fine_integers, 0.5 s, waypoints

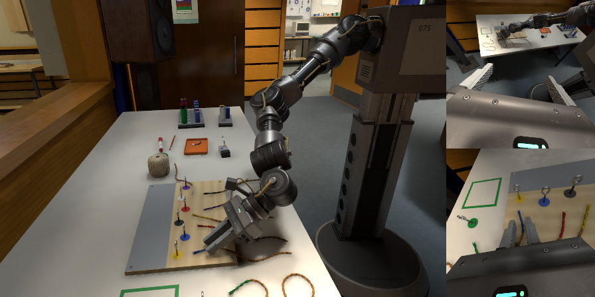R 597 -690 17, 26 -76 -59, -94 -33 0, 20. L 540 60 447, -21 -82 -53, -96 28 -7, 110. Camera 1092 -618 492, -91 -7 -42, -6 100 -2
59740,-69029,1694,19692,-14041,9952,2019,54001,5954,44713,13110,-18269,8005,11000

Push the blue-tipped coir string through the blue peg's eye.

59713,-69000,1199,19699,-14034,9961,2019,54005,5988,44695,13107,-18267,8007,11000
